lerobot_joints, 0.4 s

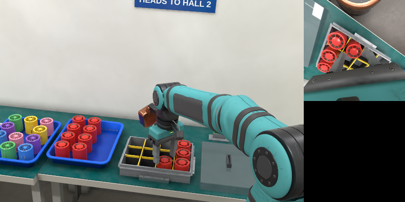R joints -10 -15 123 0 71 -16, 484 75 75, 1 0 -100, -44 90 0, 60. Camera -534 341 806, 87 -18 -45, -18 -98 4
{"j1.pos": -10.0, "j2.pos": -14.9, "j3.pos": 122.9, "j4.pos": 0.0, "j5.pos": 71.4, "j6.pos": -16.4, "grip.pos": 54}

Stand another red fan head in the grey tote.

{"j1.pos": -20.0, "j2.pos": -9.3, "j3.pos": 113.9, "j4.pos": 0.0, "j5.pos": 74.9, "j6.pos": -6.4, "grip.pos": 54}
